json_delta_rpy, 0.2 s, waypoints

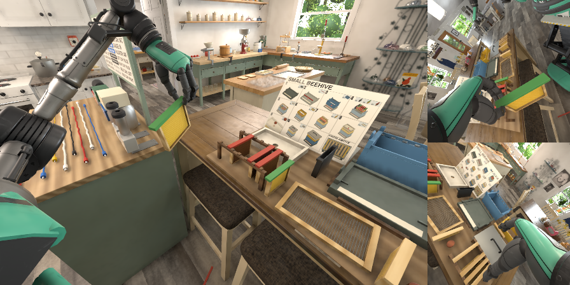R 371 -398 1267, -1 0 -100, 100 0 -1, 96, tips 15 -12 123, 24 105 124, 6 106 125, -9 41 66, -21 39 60. L 461 315 1253, 17 -2 -99, -2 100 -2, 14, tips 14 -33 124, 23 -62 125, 7 -63 125, -10 -43 56, -22 -41 51. Base. Head 26 32. Camera 102 40 1411, 74 37 -56, 44 -90 -2

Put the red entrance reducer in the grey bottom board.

{"right": {"position": {"x": -1.5, "y": -0.6, "z": 0.3}, "rotation": {"roll": 0.1, "pitch": -0.2, "yaw": 0.0}, "thumb": {"thumb_x": -0.2, "thumb_y": 0.3, "thumb_z": 0.1}, "index": {"index_x": -0.4, "index_y": 0.2, "index_z": -0.1}, "middle": {"middle_x": -0.6, "middle_y": 0.0, "middle_z": 0.0}, "ring": {"ring_x": 0.0, "ring_y": 0.1, "ring_z": 0.0}, "little": {"little_x": -0.2, "little_y": 0.0, "little_z": 0.2}}, "left": {"position": {"x": -1.5, "y": -0.8, "z": 0.9}, "rotation": {"roll": 0.1, "pitch": 0.0, "yaw": 0.0}, "grip": 0.00, "thumb": {"thumb_x": 2.0, "thumb_y": -23.2, "thumb_z": -9.0}, "index": {"index_x": -1.7, "index_y": 12.5, "index_z": -4.7}, "middle": {"middle_x": -0.6, "middle_y": 11.6, "middle_z": -5.3}, "ring": {"ring_x": -0.2, "ring_y": -0.3, "ring_z": -0.2}, "little": {"little_x": 0.8, "little_y": 0.9, "little_z": 0.8}}, "base": {"forward": 3.2, "left": 5.8, "turn_left": 3.2}}
